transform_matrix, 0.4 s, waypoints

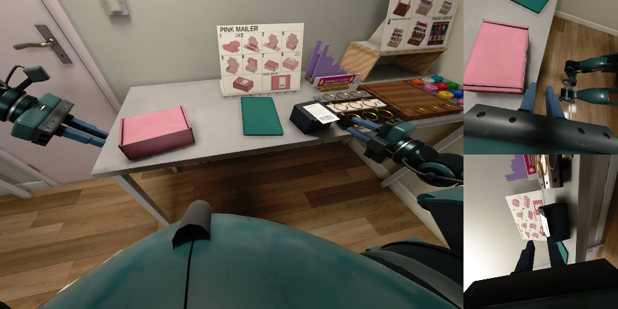R 415 -465 107, 97 18 -15, -15 -3 -99, 26. L 452 267 142, 4 -64 -77, -100 -7 1, 20. Base. Head -10 49. Camera 105 -14 417, 64 -12 -76, -18 -98 0
right matrix: 0.185 -0.147 0.972 0.415 -0.983 -0.032 0.182 -0.465 0.005 -0.989 -0.151 0.107; gripper: 0.026
left matrix: 0.057 -0.998 0.039 0.452 -0.765 -0.069 -0.640 0.267 0.641 0.006 -0.768 0.142; gripper: 0.020
base: 0.000 0.000 0.000
head: -0.182 0.862

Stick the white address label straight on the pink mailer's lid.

right matrix: 0.184 -0.084 0.979 0.437 -0.983 -0.026 0.183 -0.460 0.010 -0.996 -0.088 0.082
left matrix: 0.057 -0.998 0.039 0.453 -0.766 -0.069 -0.640 0.267 0.641 0.007 -0.768 0.141
